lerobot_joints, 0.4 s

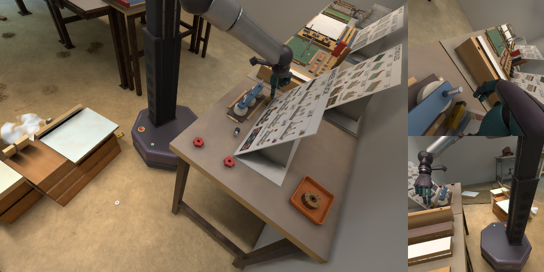R joints 32 106 65 85 -67 35 -87, 501 215 889, 27 12 -96, -41 91 0, 72, tips 15 3 124, 24 90 125, 6 90 125, -10 40 66, -21 39 60. Torso joints 927. Base. Camera 790 -553 1412, -39 49 -78, 62 77 17
{"j1.pos": 32.2, "j2.pos": 106.2, "j3.pos": 64.6, "j4.pos": 84.6, "j5.pos": -67.2, "j6.pos": 35.2, "j7.pos": -86.6, "grip.pos": 75, "thumb_x.pos": 15.3, "thumb_y.pos": 3.4, "thumb_z.pos": 124.5, "index_x.pos": 23.7, "index_y.pos": 90.3, "index_z.pos": 125.2, "middle_x.pos": 6.1, "middle_y.pos": 90.4, "middle_z.pos": 125.2, "ring_x.pos": -10.0, "ring_y.pos": 39.9, "ring_z.pos": 66.3, "little_x.pos": -21.4, "little_y.pos": 39.1, "little_z.pos": 59.9, "t1.pos": 926.9, "forward.pos": 0.0, "left.pos": 0.0, "turn_left.pos": 0.0}

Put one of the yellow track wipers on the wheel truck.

{"j1.pos": 32.2, "j2.pos": 107.8, "j3.pos": 64.2, "j4.pos": 83.4, "j5.pos": -67.7, "j6.pos": 34.7, "j7.pos": -87.6, "grip.pos": 75, "thumb_x.pos": 15.4, "thumb_y.pos": 3.1, "thumb_z.pos": 124.4, "index_x.pos": 23.7, "index_y.pos": 91.0, "index_z.pos": 125.2, "middle_x.pos": 6.1, "middle_y.pos": 90.2, "middle_z.pos": 125.2, "ring_x.pos": -10.0, "ring_y.pos": 40.0, "ring_z.pos": 66.4, "little_x.pos": -21.3, "little_y.pos": 39.1, "little_z.pos": 60.2, "t1.pos": 927.9, "forward.pos": 0.1, "left.pos": 0.0, "turn_left.pos": 0.0}
